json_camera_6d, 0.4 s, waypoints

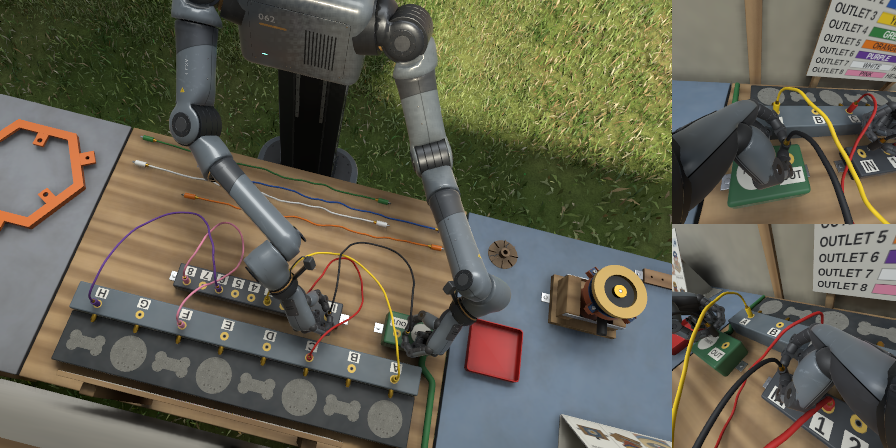R -16 211 1171, 60 15 78, 3 98 -21, 1, tips 16 33 107, 25 57 109, 6 45 63, -14 43 56. L 159 254 1160, -72 6 69, 13 -97 22, 1, tips 16 -33 107, 25 -57 109, 6 -45 63, -14 -43 56. Base. Camera 1236, 9 -37 -92
{"right": {"position": [-0.016, 0.211, 1.171], "rotation": [0.797, -0.147, -0.585, 0.030, 0.978, -0.206], "gripper": 0.001, "thumb": [0.016, 0.033, 0.107], "index": [0.025, 0.057, 0.109], "middle": [0.006, 0.045, 0.063], "ring": [-0.014, 0.043, 0.056]}, "left": {"position": [0.159, 0.254, 1.160], "rotation": [-0.680, -0.247, -0.691, 0.125, -0.967, 0.222], "gripper": 0.001, "thumb": [0.016, -0.033, 0.107], "index": [0.025, -0.057, 0.109], "middle": [0.006, -0.045, 0.063], "ring": [-0.014, -0.043, 0.056]}, "base": [0.000, 0.000, 0.000]}

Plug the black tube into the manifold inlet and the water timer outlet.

{"right": {"position": [-0.017, 0.213, 1.175], "rotation": [0.801, -0.142, -0.581, 0.023, 0.978, -0.207], "gripper": 0.000, "thumb": [0.018, 0.041, 0.104], "index": [0.024, 0.048, 0.104], "middle": [0.006, 0.044, 0.064], "ring": [-0.013, 0.043, 0.056]}, "left": {"position": [0.159, 0.255, 1.162], "rotation": [-0.688, -0.243, -0.684, 0.122, -0.968, 0.221], "gripper": 0.000, "thumb": [0.019, -0.039, 0.105], "index": [0.024, -0.049, 0.104], "middle": [0.006, -0.045, 0.062], "ring": [-0.014, -0.043, 0.056]}, "base": [0.000, 0.000, 0.001]}
